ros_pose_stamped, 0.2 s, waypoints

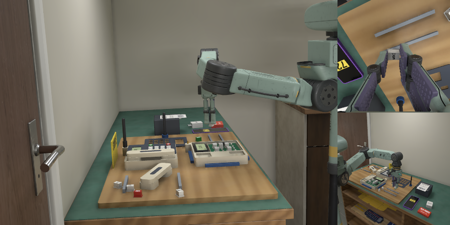R 553 -270 94, 0 -1 -100, 37 93 -1, 19. Base. Camera 745 1412 436, -1 -98 -18, -100 2 -5
pose: {position: {x: 0.5531, y: -0.2701, z: 0.0935}, orientation: {x: 0.191, y: 0.982, z: -0.004, w: 0.003}}
gripper: {position: 0.0195}
base: {forward: 0.0000, left: 0.0000, turn_left: 0.000}

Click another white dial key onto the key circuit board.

pose: {position: {x: 0.5510, y: -0.2000, z: 0.0944}, orientation: {x: 0.133, y: 0.991, z: -0.003, w: -0.003}}
gripper: {position: 0.0157}
